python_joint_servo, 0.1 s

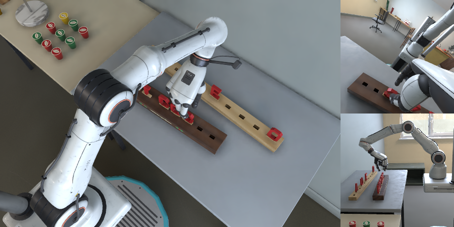R joints 1 37 76 -54 132 130, 563 -56 144, -1 -7 -100, -100 -5 2, 16, tips 22 40 176, 22 92 178, 9 62 95, -14 59 84, -31 57 76. Torso joints 530. Base. Camera 193 -308 1035, 31 30 -90, 66 -75 -2
arm.servo_j([0.017, 0.652, 1.327, -0.937, 2.298, 2.270])
arm.gripper.move(0.016)
arm.move_thumb(0.022, 0.040, 0.176)
arm.move_index(0.022, 0.092, 0.178)
arm.move_middle(0.009, 0.062, 0.095)
arm.move_ring(-0.014, 0.059, 0.084)
arm.move_little(-0.031, 0.057, 0.076)
torso.move(0.530)
base.move(0.000, 0.000, 0.000)

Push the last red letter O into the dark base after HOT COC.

arm.servo_j([0.017, 0.631, 1.339, -1.007, 2.223, 2.168])
arm.gripper.move(0.018)
arm.move_thumb(0.022, 0.039, 0.176)
arm.move_index(0.021, 0.093, 0.178)
arm.move_middle(0.009, 0.062, 0.101)
arm.move_ring(-0.014, 0.057, 0.091)
arm.move_little(-0.030, 0.055, 0.082)
